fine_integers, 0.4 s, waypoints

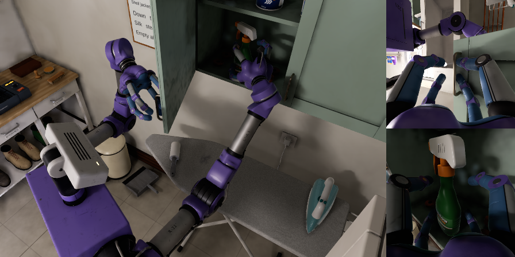R 821 139 1516, 49 87 -1, 62 -35 -71, 116, tips 0 -68 179, 67 0 179, 0 67 179, -68 -1 179. L 363 106 1486, -4 -92 -40, 72 25 -65, 45, tips 0 32 179, 32 0 179, 0 -32 179, -32 0 179. Camera 24 -580 2166, 41 56 -71, 80 -59 0
82068,13889,151620,-16546,-2295,-10037,11559,0,-6770,17879,6749,-1,17892,0,6749,17892,-6795,-60,17890,36335,10596,148596,9478,21383,-14300,4456,0,3222,17880,3194,2,17889,0,-3193,17887,-3155,-46,17854

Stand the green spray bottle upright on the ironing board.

83740,14852,151641,-16549,-2273,-10085,11591,0,-6796,17882,6787,-1,17895,0,6786,17895,-6780,-2,17896,36333,10598,148596,9478,21380,-14307,4423,0,3200,17867,3192,2,17851,0,-3190,17849,-3097,50,17866
